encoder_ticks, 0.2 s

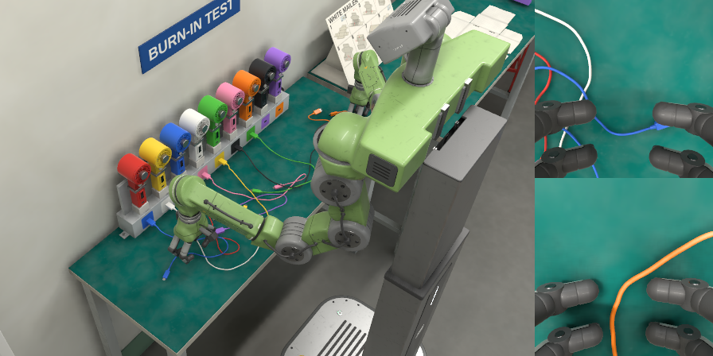R joints 47 15 37 36 144 108 -1, 417 -562 -1, -4 0 -100, -17 99 0, 33, tips 18 -25 132, 18 24 131, -18 24 131, -18 -24 131. L joints 22 -16 52 80 114 155 2, 427 337 110, 0 0 -100, 0 100 0, 38, tips 18 27 131, 18 -27 131, -18 -27 130, -18 27 130. Torso joints 752. Base. Camera -345 1065 1531, 40 -55 -73, -79 -61 3
2577,2216,2467,2460,3685,3277,2039,33,18,-25,132,18,24,131,-18,24,131,-18,-24,131,2302,1863,2644,2953,3347,3811,2067,38,18,27,131,18,-27,131,-18,-27,130,-18,27,130,752,0,0,2048

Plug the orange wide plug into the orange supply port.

2577,2210,2480,2463,3678,3292,2032,38,18,-27,132,18,26,131,-18,27,131,-18,-27,131,2302,1863,2644,2953,3348,3811,2067,38,19,28,131,18,-27,131,-18,-28,130,-18,28,130,752,0,0,2048
